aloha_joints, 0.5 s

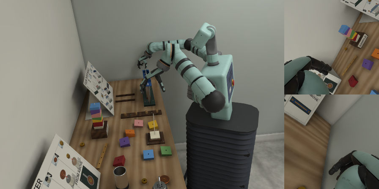R joints 89 66 -75 72 101 -63 40, 671 -320 1001, 0 0 -100, 99 10 0, 24, tips 12 14 105, 13 64 105, 5 37 63. L joints 100 137 -42 133 152 -125 85, 247 420 1222, -9 20 -98, -93 -37 1, 81, tips 13 10 103, 18 -89 104, 3 -90 105. Torso joints 223. Base. Camera -176 1335 1748, 41 -78 -47, -90 -42 -9
[1.742, 2.392, -0.726, 2.316, 2.649, -2.186, 1.486, 1.00, 0.013, 0.010, 0.103, 0.018, -0.089, 0.104, 0.003, -0.090, 0.105, 1.548, 1.160, -1.307, 1.255, 1.754, -1.104, 0.700, 0.29, 0.012, 0.014, 0.105, 0.013, 0.064, 0.105, 0.005, 0.037, 0.063, 0.223, 0.000, 0.000, 0.000]

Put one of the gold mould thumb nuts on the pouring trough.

[1.743, 2.393, -0.727, 2.316, 2.649, -2.186, 1.485, 1.00, 0.013, 0.010, 0.103, 0.018, -0.089, 0.104, 0.003, -0.090, 0.105, 1.425, 1.113, -1.323, 1.247, 1.621, -0.949, 0.701, 0.30, 0.013, 0.014, 0.105, 0.013, 0.065, 0.105, 0.005, 0.037, 0.062, 0.223, 0.000, 0.000, -0.001]
